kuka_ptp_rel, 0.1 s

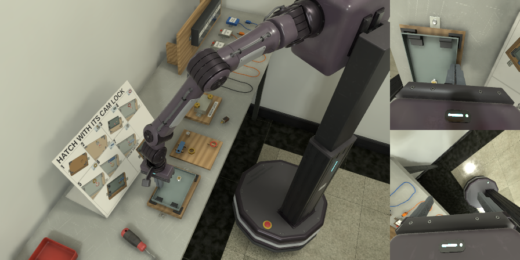R joints 97 81 -120 109 -67 -6 -153, 375 -397 1038, 0 0 -100, -100 0 0, 110. L joints 48 92 -120 69 -20 22 -158, 138 681 901, -2 -1 -100, 86 51 -2, 2. Torso joints 935. Base. Camera -464 971 2025, 51 -38 -78, -60 -80 1

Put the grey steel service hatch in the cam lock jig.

L: PTP_REL {A1 -0.21, A2 -0.40, A3 -0.21, A4 -0.38, A5 0.43, A6 0.16, A7 0.33}
L: GRIP(0.3)
